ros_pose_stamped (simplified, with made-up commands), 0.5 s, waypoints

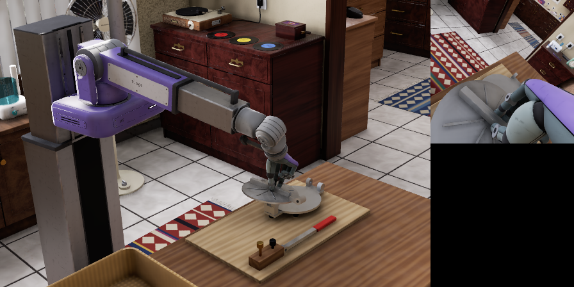R 669 60 128, -7 -15 -99, -8 99 -15, 8, tips 17 36 121, 23 60 122, 6 58 123, -8 26 69, -17 30 58. Base. Camera 1596 -1401 1054, -56 72 -41, 80 60 -4
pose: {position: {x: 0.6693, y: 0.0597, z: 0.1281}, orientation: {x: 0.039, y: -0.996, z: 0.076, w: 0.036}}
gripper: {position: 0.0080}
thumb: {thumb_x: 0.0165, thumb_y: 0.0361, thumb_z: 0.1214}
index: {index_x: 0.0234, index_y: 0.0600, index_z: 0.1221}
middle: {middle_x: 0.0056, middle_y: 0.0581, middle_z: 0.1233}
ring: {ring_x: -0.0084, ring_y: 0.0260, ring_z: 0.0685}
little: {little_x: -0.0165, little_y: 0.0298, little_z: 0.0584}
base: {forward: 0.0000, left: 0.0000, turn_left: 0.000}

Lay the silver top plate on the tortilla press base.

pose: {position: {x: 0.6692, y: 0.1170, z: 0.1232}, orientation: {x: 0.341, y: -0.933, z: 0.116, w: 0.019}}
gripper: {position: 0.0000}
thumb: {thumb_x: 0.0189, thumb_y: 0.0661, thumb_z: 0.1053}
index: {index_x: 0.0212, index_y: 0.0461, index_z: 0.1173}
middle: {middle_x: 0.0051, middle_y: 0.0398, middle_z: 0.1136}
ring: {ring_x: -0.0085, ring_y: 0.0259, ring_z: 0.0682}
little: {little_x: -0.0159, little_y: 0.0299, little_z: 0.0591}
base: {forward: -0.0001, left: 0.0001, turn_left: 0.000}
